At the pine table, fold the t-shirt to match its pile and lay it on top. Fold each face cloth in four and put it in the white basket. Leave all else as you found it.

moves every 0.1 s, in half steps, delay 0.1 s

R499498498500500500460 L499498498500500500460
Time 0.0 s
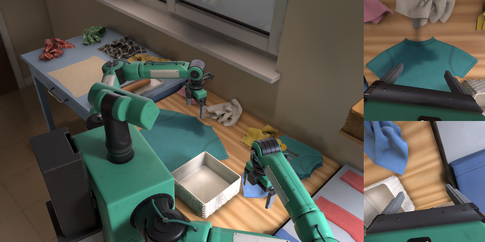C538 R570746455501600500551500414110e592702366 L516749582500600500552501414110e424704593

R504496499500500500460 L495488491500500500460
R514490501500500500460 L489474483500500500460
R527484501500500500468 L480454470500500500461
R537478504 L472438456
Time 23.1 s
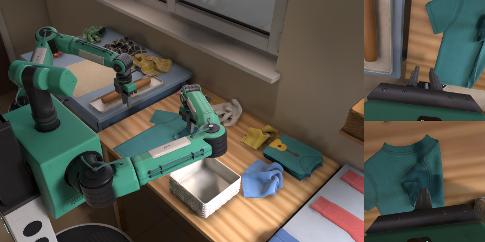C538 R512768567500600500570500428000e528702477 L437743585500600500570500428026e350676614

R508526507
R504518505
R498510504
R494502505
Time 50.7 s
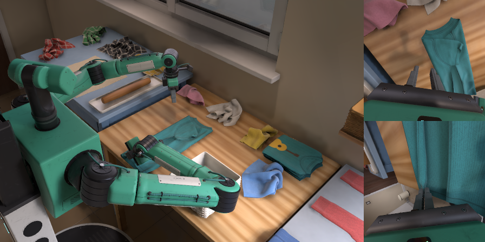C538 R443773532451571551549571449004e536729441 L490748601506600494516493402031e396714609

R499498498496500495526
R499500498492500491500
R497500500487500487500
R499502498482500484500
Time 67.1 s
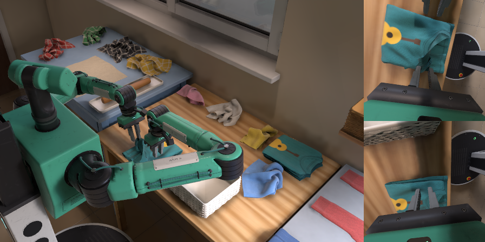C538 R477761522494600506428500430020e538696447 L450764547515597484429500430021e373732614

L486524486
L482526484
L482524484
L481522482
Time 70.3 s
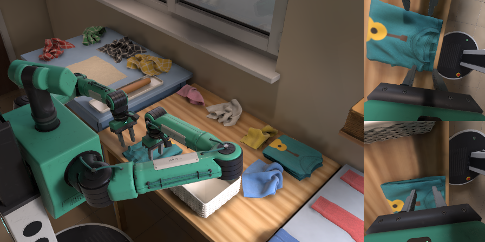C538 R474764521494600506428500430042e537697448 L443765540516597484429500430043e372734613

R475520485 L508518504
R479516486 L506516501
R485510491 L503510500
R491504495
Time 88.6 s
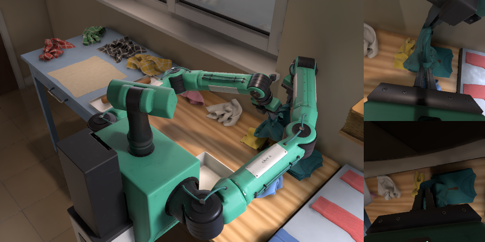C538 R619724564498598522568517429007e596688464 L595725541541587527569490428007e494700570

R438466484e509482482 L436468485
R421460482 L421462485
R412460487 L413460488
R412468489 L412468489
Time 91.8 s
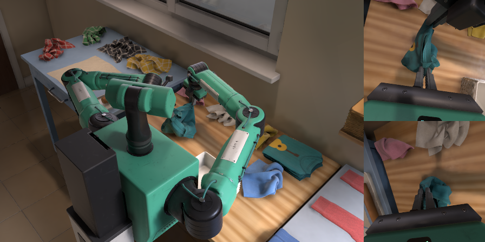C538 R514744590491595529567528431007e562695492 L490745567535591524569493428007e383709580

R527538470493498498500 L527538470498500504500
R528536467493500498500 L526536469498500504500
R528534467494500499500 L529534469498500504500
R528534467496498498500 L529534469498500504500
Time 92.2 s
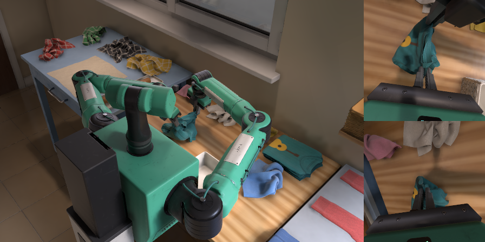C538 R519753585492597525568523430007e568698489 L496754561532592523569494428007e393713584

R528534467496498498500 L529534469501500504500e556516519
R527534470493500498500 L526534471501500504500e551518515
R527534470493500498500 L526532471501498504500e554524513
R524532473 L524532473e555524507
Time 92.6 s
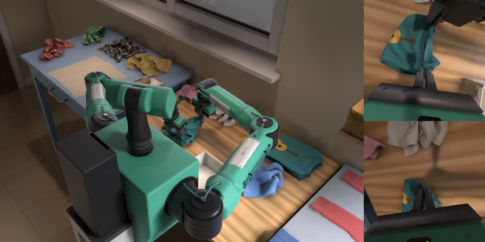C538 R525760578493598521568520429007e574702486 L501762555529593523569496428007e405717588

R524532470496498498500 L526532471501500504500
R526534471 L524534470
R526534471494500499500 L524534470501500504500
R524530473494500499500 L523530474
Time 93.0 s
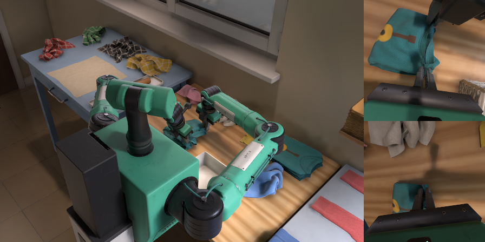C538 R531768573494598518569517429007e579705482 L507769550527594523570498428007e417722590

R518524478496500498500 L519524479503500503500
R515518483497500497500 L515518483501500502500
R507508489
hold
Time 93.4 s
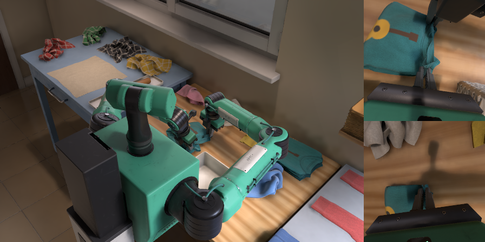C538 R535773569495599515569514429007e582707480 L511775545525594524570500428007e425727590

L500502497
hold
L500502497498500501500
hold
R503498497
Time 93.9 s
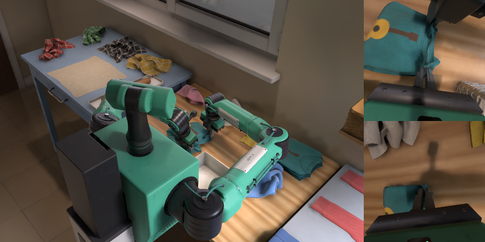C538 R535774568496599515569514429007e582707480 L511775545525594524570500428007e426727590

hold
hold
hold
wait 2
L500500497500500500527
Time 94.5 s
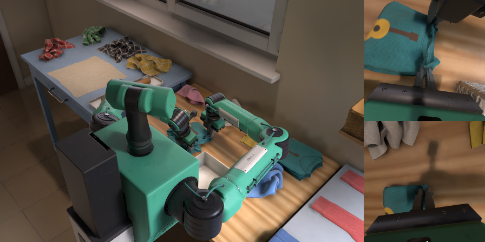C538 R535774568496599515569514429007e582707480 L511775545525594524570500428007e426727590

L497498497
L497490497
L496482495
L495476494
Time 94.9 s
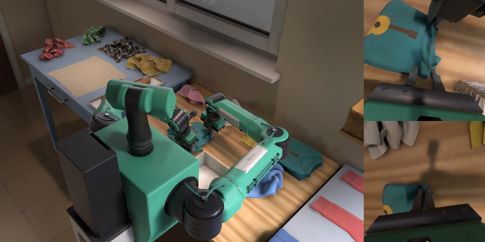C538 R536774568496599515569514429007e582707479 L511774545524594524570500428034e426727590

L494472492
L492468491
L492466491
L492470491
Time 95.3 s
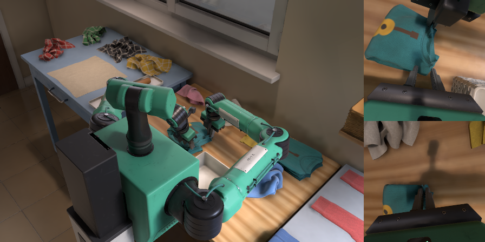C538 R535774568496599515569514429007e582707479 L509768544525594524570500428034e426725590

L495476491
L498486494
hold
hold
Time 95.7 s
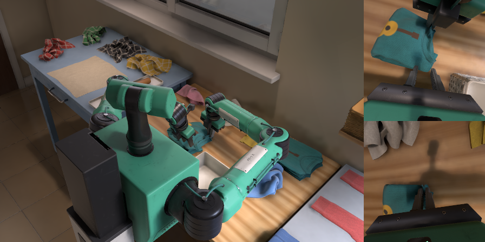C538 R536774568496599515569514429007e582707480 L509764543525594524570500428034e427723591

L499498498
hold
L502502499
L503510500
L503518503
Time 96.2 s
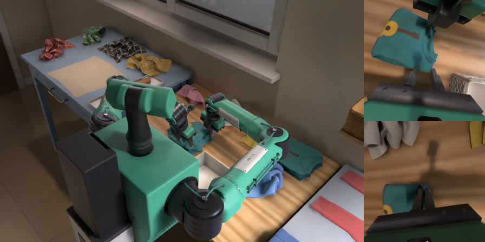C538 R535774568496599515569514429007e582707480 L509765543525594524570500428034e427723591

L501522504
L502524506
L504524505
L504524505e492506499
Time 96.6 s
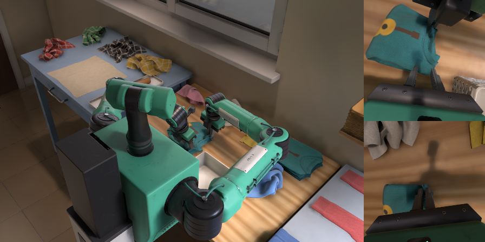C538 R535774568496599515569514429007e582707480 L509770544524594524570500428034e425725590

L504522505
L504518505500500500497
L501512502500500500496
L500506500
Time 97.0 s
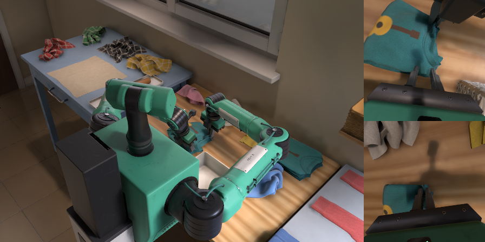C538 R535774568496599515569514429007e582707480 L510774546524594524570500428030e424726590

hold
hold
hold
L500498497500500500503
hold
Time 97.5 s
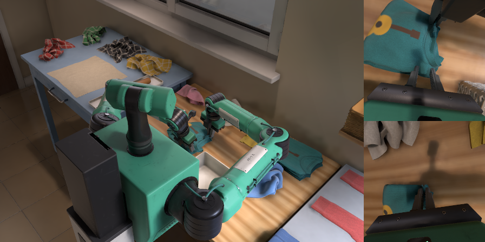C538 R536774568496599515569514429007e582707480 L510775546524594524570500428030e424727590

hold
L500498500500500500497
hold
L500500497500500500490
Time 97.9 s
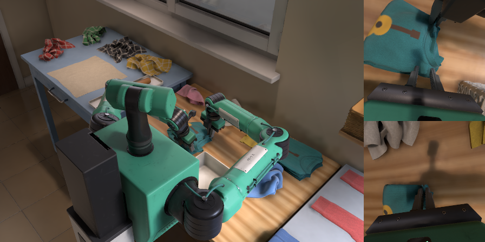C538 R535774568496599515569514429007e582707480 L510775546524594524570500428030e424727590

L500500497500500500490
L500498497500500500490
L500498497500500500490
L500500497500500500494
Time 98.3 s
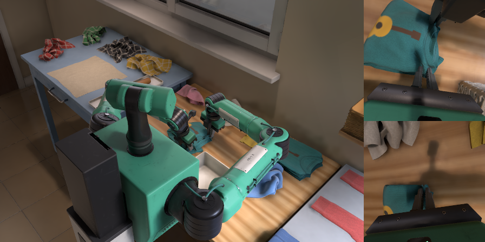C538 R535774568496599515569514429007e582707480 L510775546524594523570500428012e424727590

L500500497500500500494
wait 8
R497492500 L498492501
R495482504 L495482504
R491472508 L491472508
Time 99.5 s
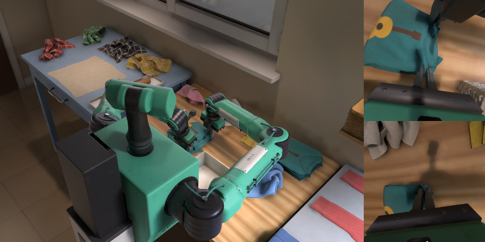C538 R535773568496599515569514429007e582707480 L510774546524594523570500428008e424727590

R485466510 L486464509
R483462511 L488460510
R486460511 L488460510
R488462510 L488460510
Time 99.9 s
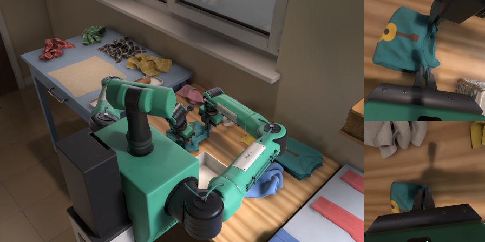C538 R533767571496599515569514429007e580704482 L508768548525594523570500428008e420723590

R486462511 L488460510
R486462511 L488460510
R486462511 L488460510
R486462511 L488460510
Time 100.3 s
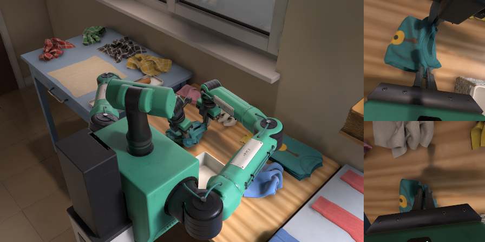C538 R530759574496599515569514429007e576700484 L505760551525594523570499428008e416718590

R486462511 L488460510e483474498
R488468507 L491468508
R491478505 L494476505
R496488501 L496486501
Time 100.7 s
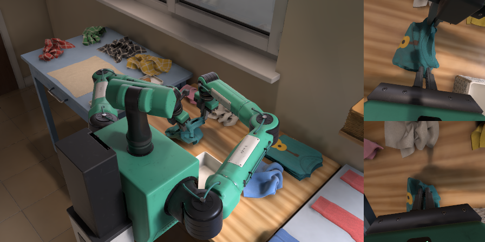C538 R527752576496599515569514429007e573697486 L503752553524594523570500428008e413714590

L499494498
hold
hold
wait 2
L503498495
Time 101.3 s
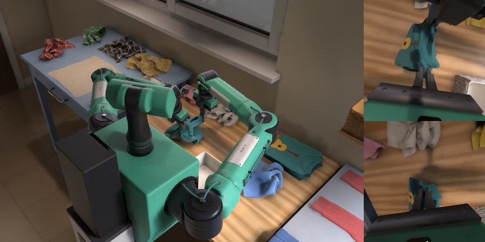C538 R526751577496599515569514429007e572696486 L502751554524594523570500428008e412713590

hold
hold
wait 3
R504506492 L504510489
R507516484 L508522478
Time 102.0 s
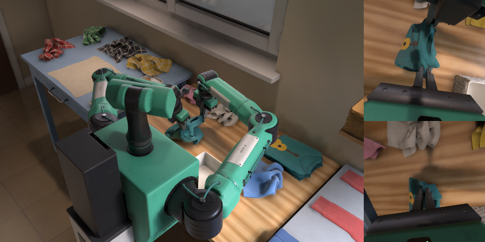C538 R526751577496599515569514429007e572696486 L503751554524594523570500428008e413713590

R509520480 L511528473
R508518481 L511526476
R503510487 L506516485
hold
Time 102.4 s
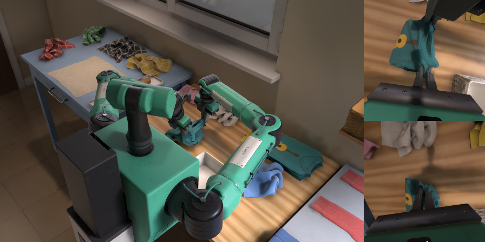C538 R528755574496599515569514429007e576698484 L505756549524594523570500428008e417716591

hold
hold
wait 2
R503496500 L500496497500500500526
R505494506 L500494497
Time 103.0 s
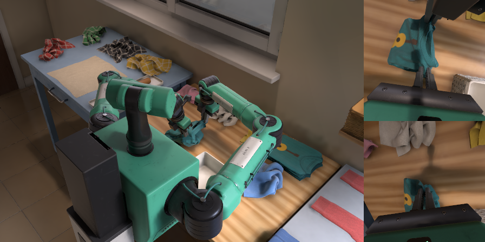C538 R528756573496599515569514429007e576698484 L505757549524594523570500428008e418717591

R510494512 L500492497
R511496517 L500492497
R512498518 L499490496
R511498520 L499490496
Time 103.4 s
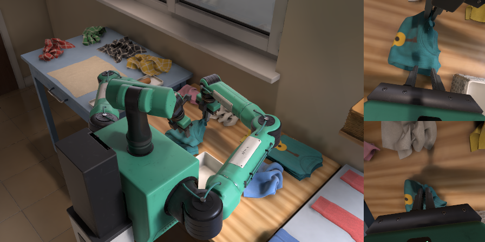C538 R530755576496599515569514429007e574698485 L505756549524594523570499428034e418717591

R511498520 L501490494
R512498518 L499490493
R512500518 L499490493
R512500518 L499490493
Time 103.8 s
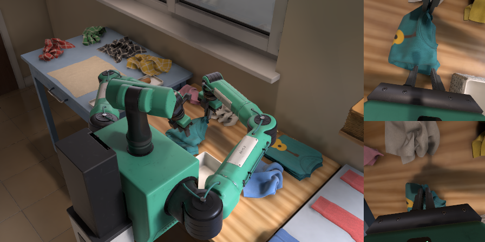C538 R532755581495599515569514429007e572699487 L505754548524594523570499428034e419716591

R508500516 L499492493
R506500511 L499494493
R503498503 L501494494
R502498499
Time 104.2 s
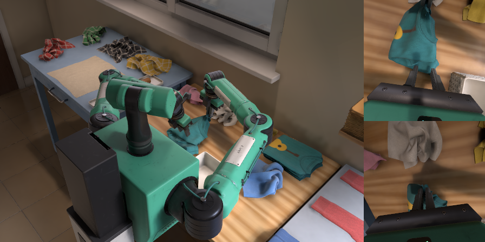C538 R534756584495599515569514429007e569700489 L505753547524594523570499428034e420715591

L500498497
hold
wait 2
R502500496498498501500 L506502501501500502494
R506504495497498503500 L514508504
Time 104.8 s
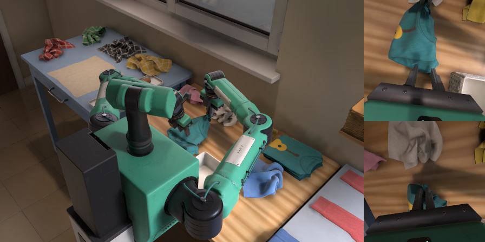C538 R535756585495599515569514429007e569700489 L505753547524594523570499428034e420715591

R511510494495500504500 L525514508498500501500
R514514491495500507500 L530516512497500503500
R514514491493498508500 L531518513497500503500
R515514493493498508500 L531518513497500503500
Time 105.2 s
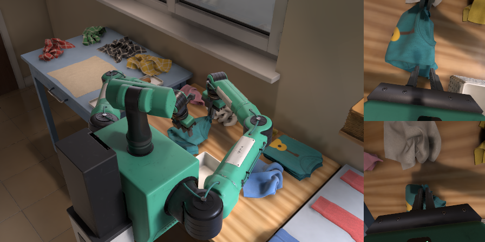C538 R536758584492599512569514429007e569702489 L509756549523595522570500428028e423717591

R514514491494498505500 L531518513
R514516491494498505500 L531518513497500503500e518504500
R514514491492498506500 L531518513
R515514493493498508500 L531518513498500504500
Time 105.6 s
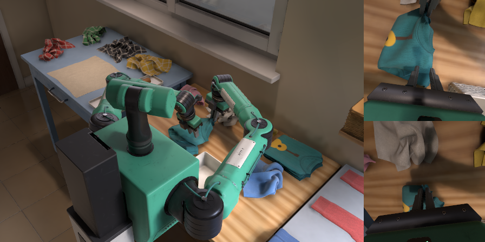C538 R540761583487599507569514429007e569705489 L516760553521596520570500428028e427719591

R515514493495498507500 L531520513
R514514491494500505500 L533518512497500503500
R514514491494500505500 L531516513
R512514493494498505500 L531516513498500501500
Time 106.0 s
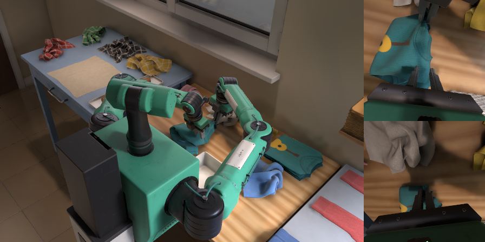C538 R543765582482598502569514429007e569708489 L523765556518597518570500428028e432721591

R512512493495498507500 L526514510498500501500
R508508494 L518510506498500501500
R506502495498500501500 L510504502
hold
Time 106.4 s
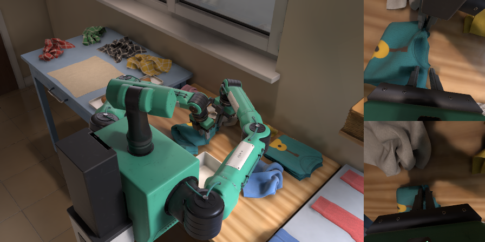C538 R545768581478598498569514429007e568710489 L528768559517597517570500428028e436722591

hold
hold
R500498497
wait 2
L500504497
L502512496
